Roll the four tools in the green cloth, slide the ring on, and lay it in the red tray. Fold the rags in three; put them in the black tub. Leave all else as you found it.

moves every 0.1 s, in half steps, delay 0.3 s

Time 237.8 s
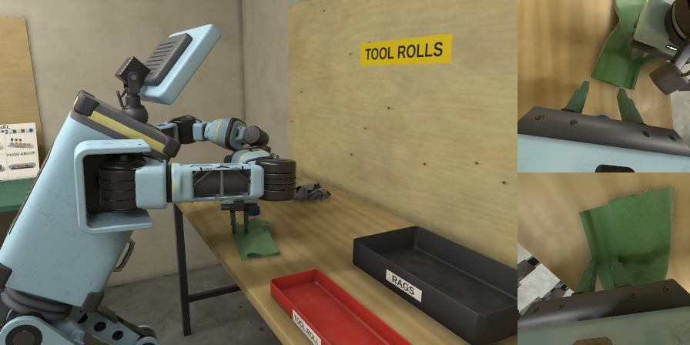C514 R481630557500600500600500504026e507567484 L498610586507587451401500486051e425560645

hold
R500504500
R500504500
R500504500
R500504500
R500504500
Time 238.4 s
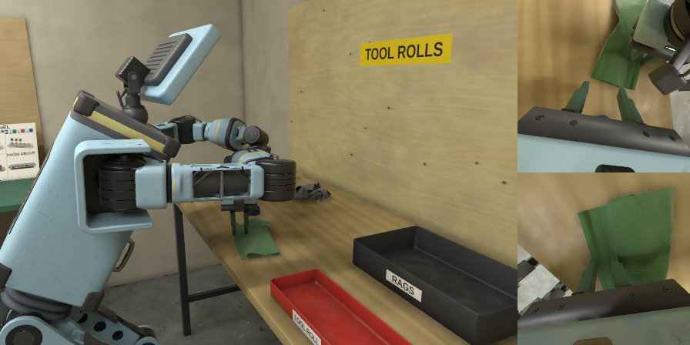C514 R481631557500600500600500504026e507568484 L498610586507587451401500486051e425560645

R500500500
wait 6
R500502500
hold
R500504500
hold
R500506500
R500504500500500500493
hold
hold
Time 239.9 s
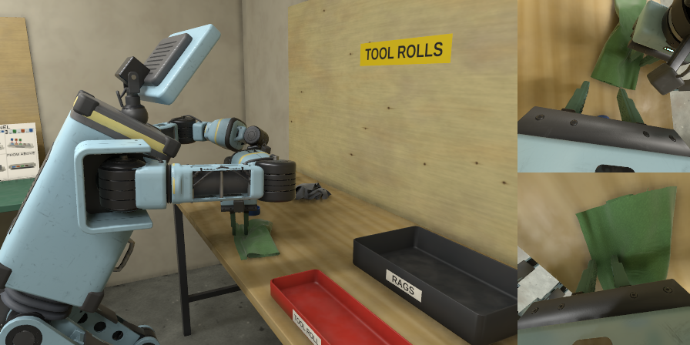C514 R481631557500600500600500504026e507568484 L498610586507587451401500486051e425559645

hold
R502504500500500500497
hold
R502504498500500500494
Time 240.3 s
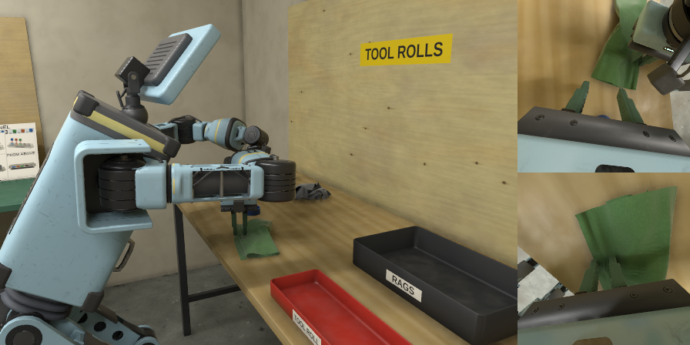C514 R481631557500600500600500504020e507568484 L498610586507587451401500486051e425560645

R504504499
R506504499500500500497
hold
R504506501500500500495
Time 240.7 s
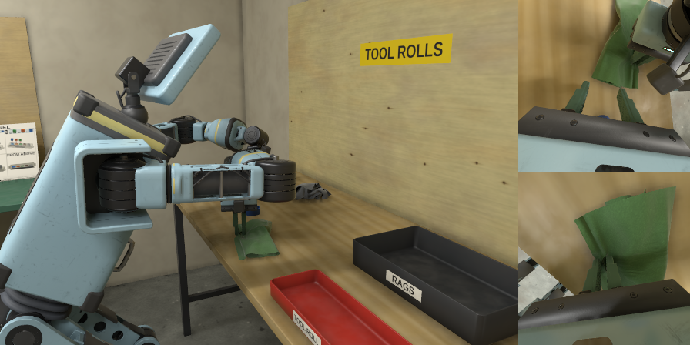C514 R481631557500600500600500504011e507568484 L498610586507587451401500486051e425560645

R504504501
R506504499
hold
R504506499
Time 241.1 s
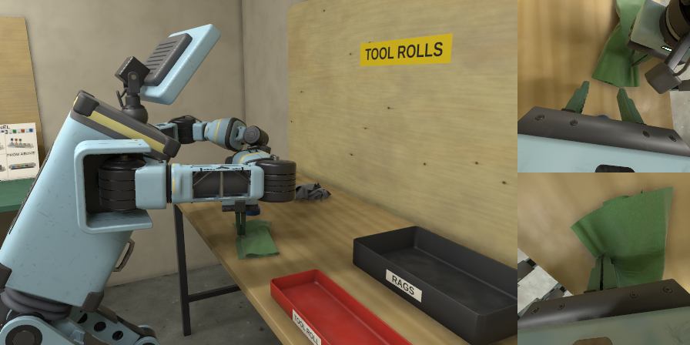C514 R482631557500600500600500504002e507568484 L498609586507587451401500486051e425560645

R504504501
hold
hold
hold
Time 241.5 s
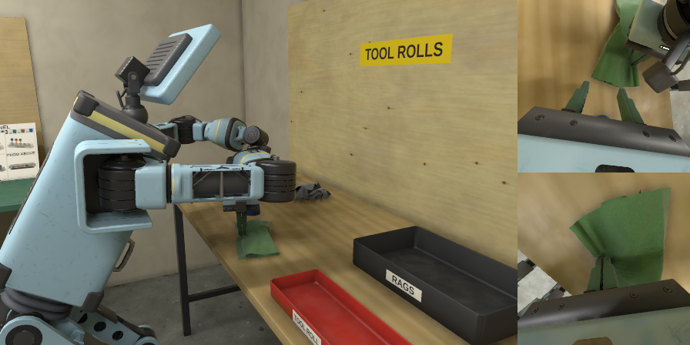C514 R483631557500600500600500504002e507568484 L498609586507587451401500486051e425560645

hold
R502498500 L494500509502502500497
R502490500 L488498518504502501500
R502478502 L480494528506502501500
R502470502 L474492536506504501500
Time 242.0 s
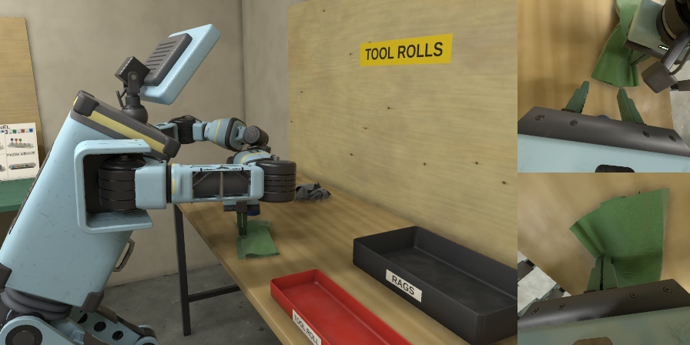C514 R483631557500600500600500504002e507568484 L498610587506587451401500487048e424559645

R506464501 L469492543508504500500
R510462500 L471492541508504500497
R514460501 L475494534508504502500e477486512
R518458502 L479494524508502502500
